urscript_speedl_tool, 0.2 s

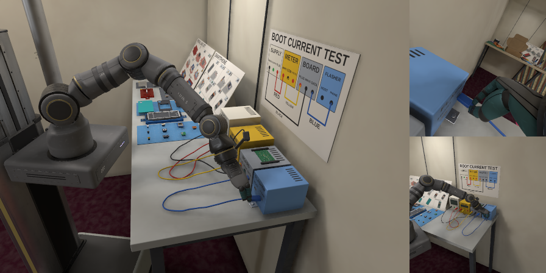R 126 492 535, 35 94 6, 18 0 -98, 0, tips 13 31 104, 14 47 105, 5 38 53. Base. Camera 541, 1 49 87, 100 -2 0

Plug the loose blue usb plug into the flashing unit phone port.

speedl(in_tool([0.012, -0.003, 0.005, -0.04, -0.01, 0.10]), a=5)
rq_move(255)
set_thumb([-0.002, -0.008, 0.001])
set_index([-0.005, 0.005, 0.001])
set_middle([0.000, -0.003, 0.009])
set_base([0.000, 0.000, 0.00])
